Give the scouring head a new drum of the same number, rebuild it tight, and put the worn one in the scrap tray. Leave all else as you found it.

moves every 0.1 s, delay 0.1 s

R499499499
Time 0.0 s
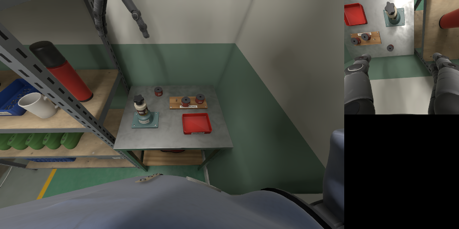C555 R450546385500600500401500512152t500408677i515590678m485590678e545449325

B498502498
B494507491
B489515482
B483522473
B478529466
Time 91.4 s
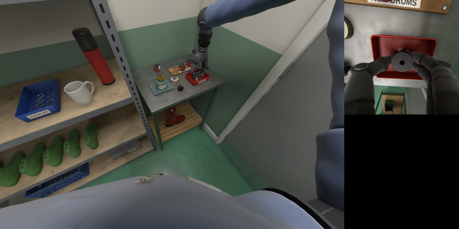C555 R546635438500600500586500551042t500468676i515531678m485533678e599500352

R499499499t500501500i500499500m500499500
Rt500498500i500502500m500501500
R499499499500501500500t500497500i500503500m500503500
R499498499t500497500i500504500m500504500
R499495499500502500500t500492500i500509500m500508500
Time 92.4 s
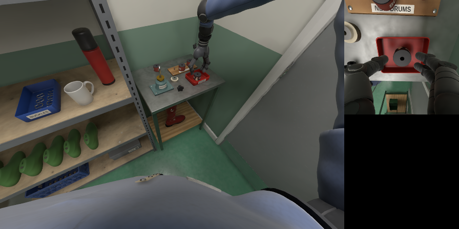C555 R544624440500600500591500541069t500454676i515545678m485545678e598495351

R480483518500517500500
R477487521500518500500
R476490522500518500500
R475493521500518500500
R475495521500518499500
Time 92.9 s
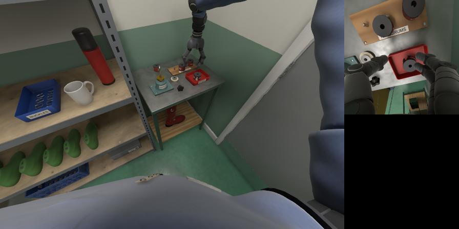C555 R533618450499600500600501510069t500454676i515545678m485545678e585499356

R475497521501518499500
R475499522501518499500
R476502522501518500500
R477506519500518500500
R482509515501515500500
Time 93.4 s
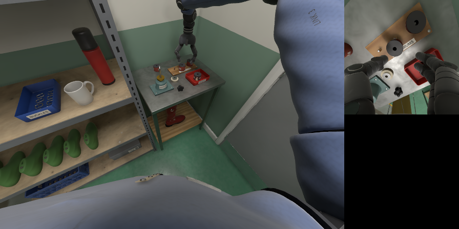C555 R521619462500600499597500477069t500454676i515545678m485545678e566509362

R488511509501511499500
R495508504501506500500
R497505500
R500501499
hold
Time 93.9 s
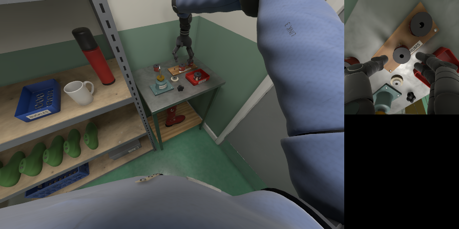C555 R518623465500600500594500467069t500454676i515545678m485545678e562515364

hold
R499505500t500504500i500496500m500496500
R499511501t500505500i500495500m500495500
R499517500t500505500
R499518500t500505500i500495500m500495500
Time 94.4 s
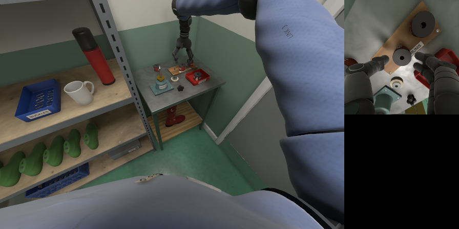C555 R518627465500600500594500467061t500458677i515541678m485542678e562517364

R499515499t500505500i500495500m500495500
R499510498t500505500i500495500m500495500
R499504498t500505500i500495500m500495500
Rt500505500i500495500m500495500
Rt500505500i500495500m500495500
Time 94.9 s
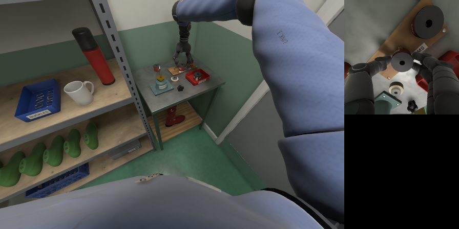C555 R518633465500600500594500467048t500464677i515535678m485535678e562520365

Rt500499500i500495500m500495500
Rt500503499i500498499m500498499
Rt500510497i500494498m500494498
Rt500518495i500490497m500490497
Rt500519495i500488497m500488497
R499496499i500487497m500487497
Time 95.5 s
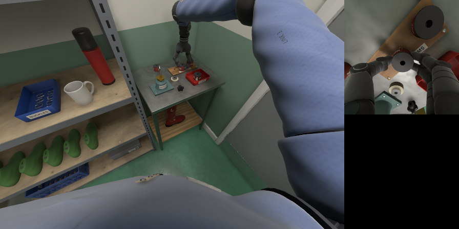C555 R518633465500600500594500467042t500468676i515532678m485532678e562521365

R499487499i500486497m500486497
R499475498
R497463495500498499500
R493456490500494499500
R485454481500491500500
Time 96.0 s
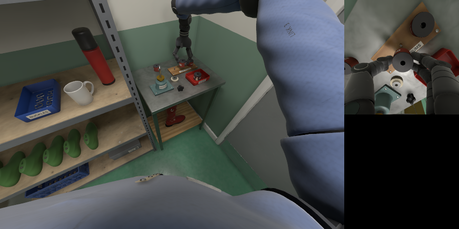C555 R517620464500600500595500470040t500469676i515531678m485532678e562511363

R480456472500490500500
R476460465499490500500
R473464462499490500500
R471468461499490500500
R469471459499490500500
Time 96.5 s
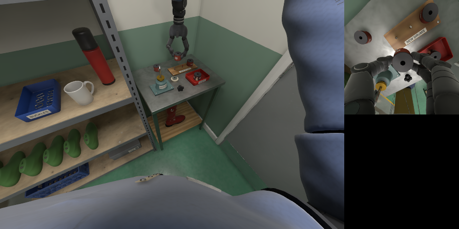C555 R505600447500600501599500488040t500469676i515531678m485532678e567493356

R469474458499490500500
R469476457499490500500
R468478457499490500500
R467481456499489500500
R467486456499490500500
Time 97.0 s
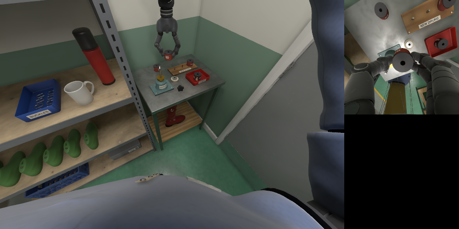C555 R489588425500600501600499507040t500469676i515531678m485532678e568480349

R469492459499491501500
R476500469498493501500
R485507480498495500500
R492508490499497500500
R497506496
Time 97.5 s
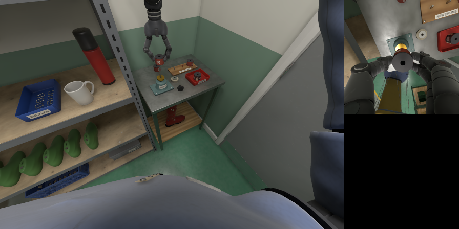C555 R479588411500600500598500519040t500469676i515531678m485532678e567478348

R499502499
R499500499
hold
R499499499
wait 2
R499501499
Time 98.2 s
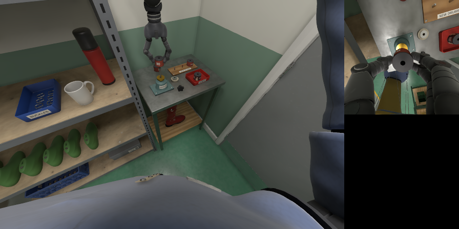C555 R479589411500600500598500519040t500469676i515531678m485532678e568479349

R498504499
R498506498
R498507498
R499509499
R499510499
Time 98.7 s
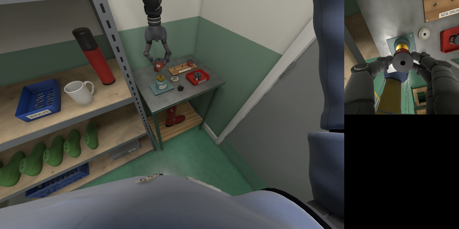C555 R479593411500600500598500519040t500469676i515531678m485532678e568481350

R499511499
R499509499
R499505499
hold
hold
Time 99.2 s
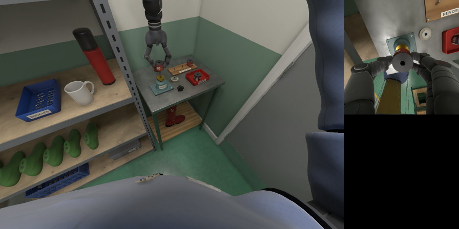C555 R479596411500600500598500519040t500469676i515531677m485531678e568483351

R499500500
R499496500
hold
hold
R499500499
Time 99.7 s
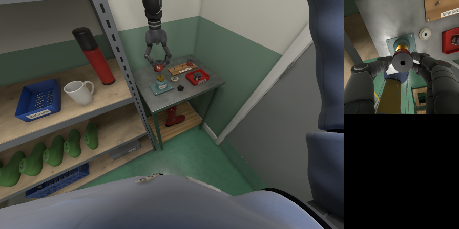C555 R479596411500600500598500519040t500469676i515531678m485531678e568483351

R499502499
R499504499
R499503499
R499501499e497501501
Re497500500
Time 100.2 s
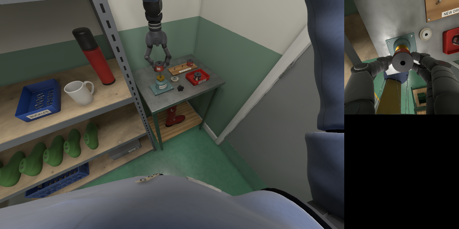C555 R479598411500600500598500519041t500468676i515532678m485532678e568483351

hold
hold
R499510499
R499521499
R499529499
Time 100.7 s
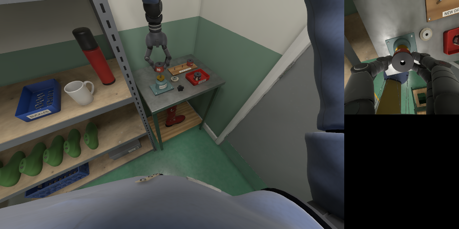C555 R479602411500600500598500519042t500467676i515532678m485532678e568486352

R499528500
R499523499
R499515498
R499507499
hold
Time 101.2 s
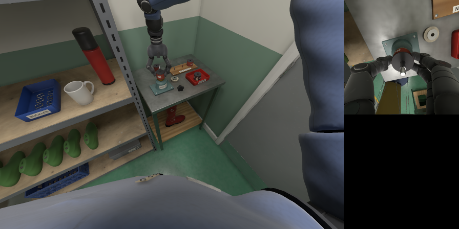C555 R479612411500600500598500519042t500467676i515532678m485532678e568492355

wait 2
Rt500509498i500493498m500493498
R499500499500501500500t500501500i500499500m500499500
Rt500499500i500501500m500502500
R499500499500501500500t500497500i500503500m500503500
R499499499500501500500t500497500i500504500m500504500
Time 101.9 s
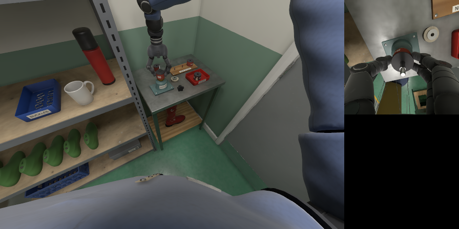C555 R479612411500600500598500517047t500465677i515534678m485534678e568492355

R499496499500502500500t500492500i500508500m500508500
R499486498t500488500i500512500m500512500
R499477499i500510500m500510500
R504475503500503500500
R511479510500507500500
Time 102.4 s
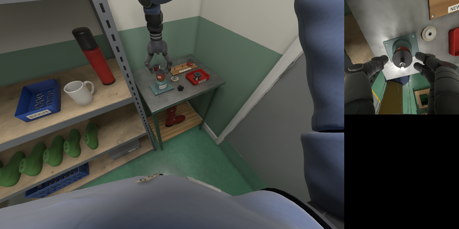C555 R480605412500600500599500514070t500453677i515546678m485546678e569488354

R522489520500512500500
R531500528500516500500
R535513531500518499500
R533521529500518499500
R528530525500517500500
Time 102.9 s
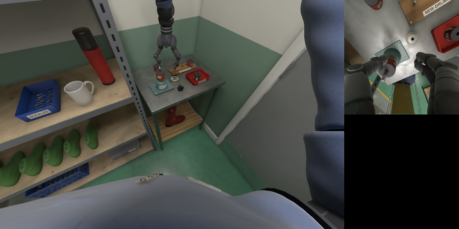C555 R495607425500600500599500487072t500452677i515546678m485546678e575493355

R524536520501517500500
R516538513501516499500e505529511
R510537508501515499500e501527510
R503529504501511500500
R501522501501508500500
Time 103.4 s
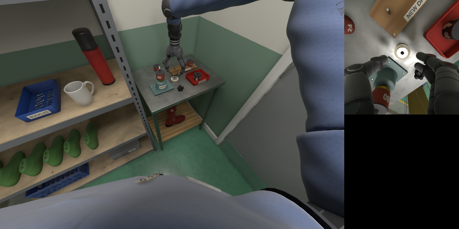C555 R503626432500600500592500461072t500452677i515546678m485546678e579507360

R500511500
R499506499
R499501499
hold
hold
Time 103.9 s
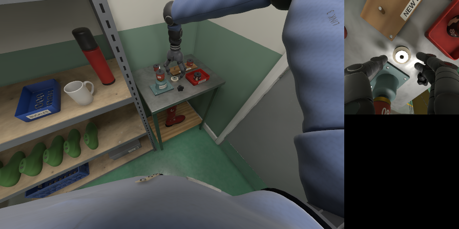C555 R503630433500600500591500458072t500452677i515546678m485546678e579510361

R499504499t500504500i500496500m500496500
R498510500t500505500i500495500m500495500
R498516500t500505500
R498517500t500505500i500495500m500495500
R499514499t500505500i500495500m500495500
R499508499t500505500i500495500m500495500
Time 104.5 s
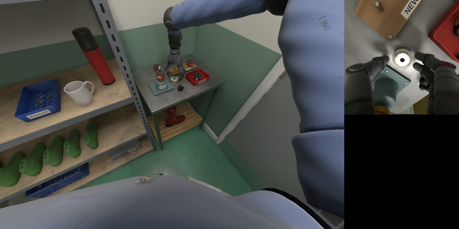C555 R503637433500600500591500458061t500458677i515541678m485541678e579514362

R499504498t500505500i500495500m500495500
Rt500505500i500495500m500495500
R499499499t500505500i500495500m500495500
Rt500501500i500495500m500499500
Rt500505499i500496499m500496499
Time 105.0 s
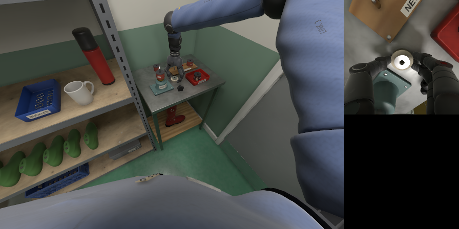C555 R503639433500600500591500458049t500463677i515535678m485536678e579515362

Rt500511497i500493498m500492498
Rt500516495i500489497m500488497
hold
R499496499t500515496i500489497
R499486499500499500500m500488497
R499473499500496500500
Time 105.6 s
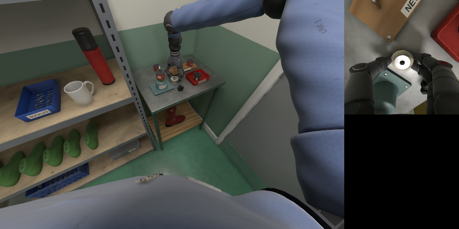C555 R503637433500600500591500458047t500465676i515534678m485535678e579514362

R497459497500492500500
R494449494500487499500
R489445490500485499500
R484445487500484500500
R481448483499484500500
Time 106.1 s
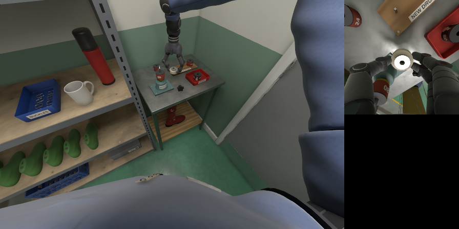C555 R499612429500600501598500479047t500465676i515534678m485535678e578497357

R478452480499484500500e485467487
R474455476499484500500
R471459473500485500500
R468468471500486500500
R469479472499487500500
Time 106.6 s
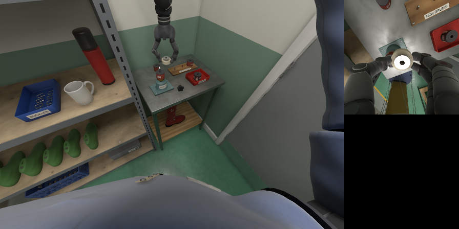C555 R486591417500600501600500507047t500465676i515534678m485535678e571481349

R476494478499489500500
R485506487499493500500
R493510494499496500500
R497506498
R499501499
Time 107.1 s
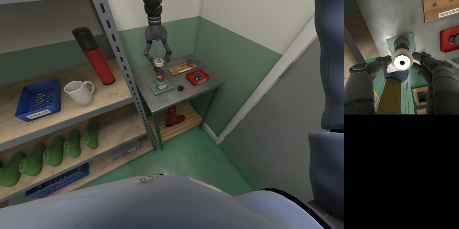C555 R479592411500600500598500519047t500465676i515534678m485535678e568480349

hold
hold
R499499499
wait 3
R499501499
R499504499
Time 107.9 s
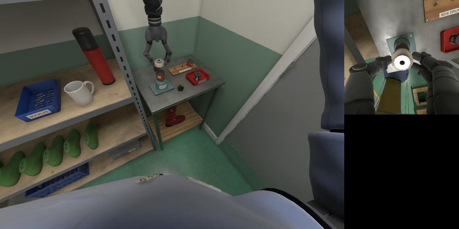C555 R479592411500600500598500519047t500465676i515534678m485535678e568480349

R499506499
R499507499
R499509499
R499511499
R499511499
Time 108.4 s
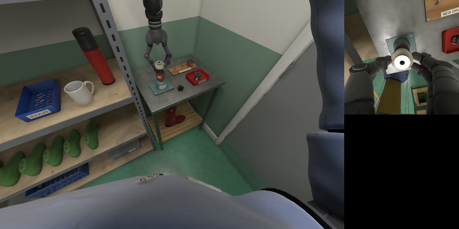C555 R479597411500600500598500519047t500465676i515534678m485535678e568483351

R499509499
R499505499
hold
hold
hold
R499505499
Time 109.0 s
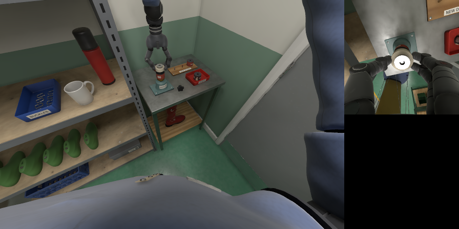C555 R479601411500600500598500519047t500465676i515534678m485535678e568485352

R499510499
R499512499
R499508499
R499504499
hold
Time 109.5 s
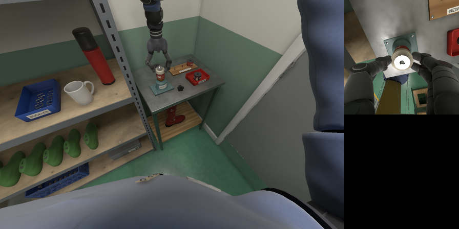C555 R479605411500600500598500519047t500465676i515534678m485535678e568488353

hold
Rt500507498i500494499m500494499
Rt500499500i500499500m500499500
Rt500498500i500501500m500501500
Rt500498500i500503500m500503500
Rt500497500i500504500m500504500
Rt500493500i500508500m500508500
Rt500493500m500506500
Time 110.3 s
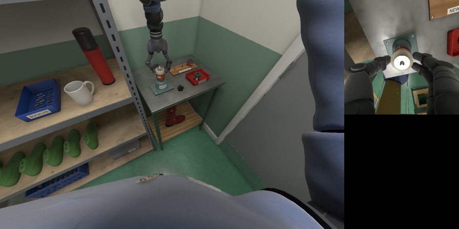C555 R479606411500600500598500519056t500460676i515538678m485539678e568488353

hold
hold
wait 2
R499498499
hold
R499497499
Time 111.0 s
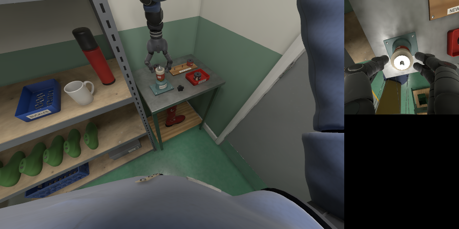C555 R479605411500600500598500519065t500455676i515543678m485543678e568488353

R499490499
R498479499
R503474497504500500500
R510476492510499501500
R520482488515498502500
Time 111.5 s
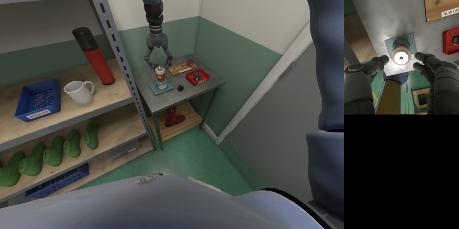C555 R482596410499600506598500519065t500455676i515543678m485543678e574481349

R528492484517497502500
R531501483518497502500e549491483
R531507482519497502500e546495484
R529512482519497502500e542500487
R527516483519497502500e537505491
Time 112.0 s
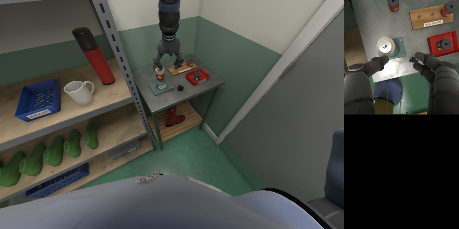C555 R497597403494592538597496524065t500455676i515543678m485543678e597476341

R525521484519498502500
R523524485519498501500
R521527487519498501500
R518529488519498501500
R516532490519498501500e501529516
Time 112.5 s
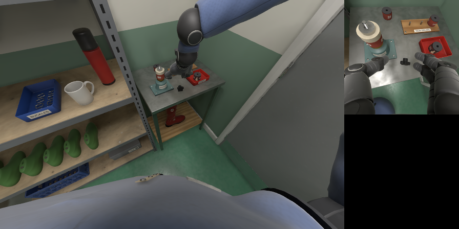C555 R509610397489574567596491525065t500455676i515543678m485543678e607484342

R513533491520498500500
R510534493520498500500
R507536493520498500500
R504529495516499500500
R500516497510500500500
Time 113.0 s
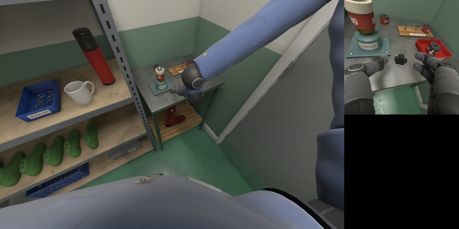C555 R514627394486549586596484525065t500455676i515543678m485543678e597504355

R499506499
R499503499503501499500
R499503499503500499500
R496504499503500500500
R490505496502499501500e518535505
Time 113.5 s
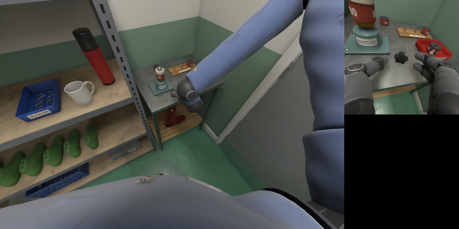C555 R515630394486543589596482524065t500455676i515543678m485543678e590510359

R485507493502498501500e541563503
R490506495502499501500e554580498
R497503497503500501500e553581491
R505501499504501500500e551578485
R510502499505502499500e543566484
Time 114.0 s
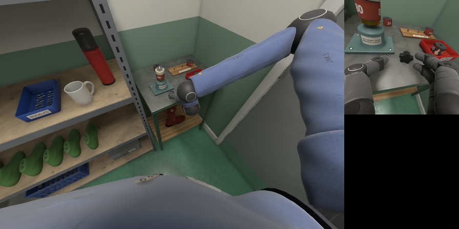C555 R512633394484540590595483524065t500455676i515543678m485543678e615548357

R507503498505501499500e522538489
R500502496504500500500e502510498
R496501496e495498503
Re495493502
Re494493502
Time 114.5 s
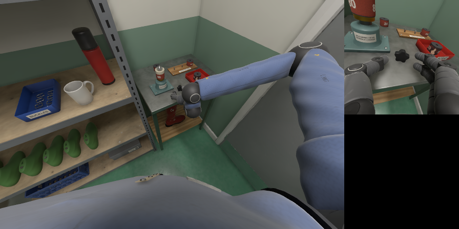C555 R515634394485536592596481523065t500455676i515543678m485543678e622559354

Re495493502
Re495494501
Re495494501
Re495493502
Rt500502500i500498500m500498500
R492500498500499500500i500499500m500499500e475471513
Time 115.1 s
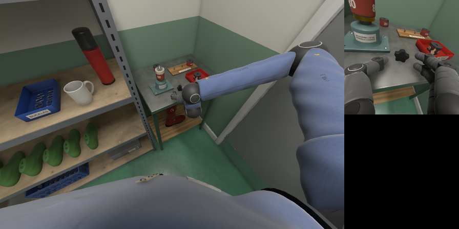C555 R515634394485536592596481523065t500455676i515543678m485543678e621559354

R490503500t500506500i500496500m500496500e452441521
R494501505t500500501i500500501m500500501e438421524
R500500506t500505500i500495500m500495500e430417518
R498502504t500501500i500498500m500498500e422418511
R498501506t500505499i500496499m500496499e418423504
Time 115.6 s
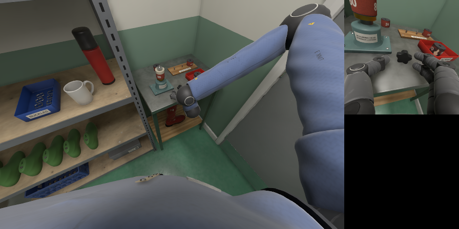C555 R513636397484535592595481524058t500459677i515540678m485540678e592525362

R502500508499501499500t500499500i500500501m500500501e417427496
R502500509i500501500m500501500e430440491
R500501508499501499500i500501500m500501500e447457490
R498501506e466473493
R498500502e479484495
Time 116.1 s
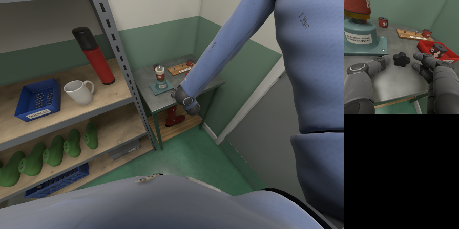C555 R514637402484535592595481523057t500460676i515539678m485539678e565501360

Re487491497
hold
R497499498
hold
hold
